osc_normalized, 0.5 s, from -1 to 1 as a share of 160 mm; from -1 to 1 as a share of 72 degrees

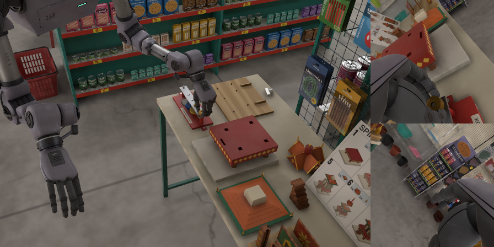R 517 -362 267, 18 -28 -94, 96 -16 23, 96, tips 15 -12 123, 26 105 124, 5 106 125, -16 106 122, -40 102 103. L 409 329 72, 0 1 -100, -96 28 0, 18, tips 19 -30 124, 22 -64 125, 5 -62 125, -12 -42 58, -28 -40 53. Base. Camera 1129 -597 1065, -49 56 -67, 75 67 1

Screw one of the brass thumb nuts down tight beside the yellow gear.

[0.000, 0.000, 0.000, 0.000, 0.000, 0.000, -1.00, 0.000, 0.000, 0.000, 0.000, 0.000, 0.000, 0.000, 0.000, 0.000, 0.000, 0.000, 0.000, 0.000, 0.000, 0.000, -0.004, 0.003, 0.000, -0.003, -0.002, -0.106, 0.95, -0.004, -0.028, -0.014, 0.000, 0.017, -0.007, 0.000, 0.014, -0.007, -0.001, -0.006, -0.010, -0.003, -0.004, -0.010, 0.000, 0.000, 0.000]
